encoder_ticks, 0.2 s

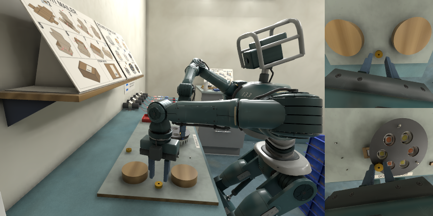R joints 122 1 -115 93 -57 68 70, 395 56 74, 0 0 -100, 13 -99 0, 24. L joints 119 59 -123 91 -76 82 -78, 483 369 56, 0 1 -100, -97 25 0, 35. Torso joints 251. Base. Camera 455 828 392, 5 -97 -25, -100 -6 3
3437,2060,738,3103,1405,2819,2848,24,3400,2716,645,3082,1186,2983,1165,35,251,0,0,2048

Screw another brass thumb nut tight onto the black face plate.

3476,2042,698,3105,1455,2786,3129,15,3401,2717,645,3083,1186,2983,1165,35,251,0,0,2048
